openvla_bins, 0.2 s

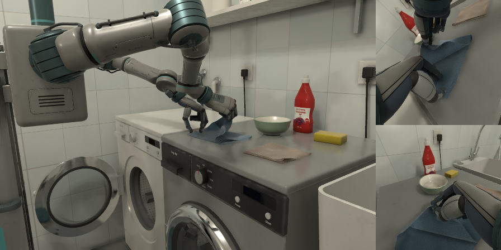R 157 -30 1042, 27 64 72, 94 0 -35, 0, tips 19 46 120, 30 55 121, 6 50 122, -8 29 64, -17 31 56. L 32 17 1084, 4 98 17, -100 4 -1, 23, tips 15 -29 122, 24 -66 123, 6 -67 123, -9 -31 78, -18 -32 70. Camera 1107, -2 -98 -20

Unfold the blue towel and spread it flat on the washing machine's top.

128 128 128 128 128 128 0 128 128 128 128 128 128 128 128 128 128 128 128 128 128 128 128 133 129 128 128 128 62 128 128 128 128 128 128 128 128 128 128 128 128 128 128 128
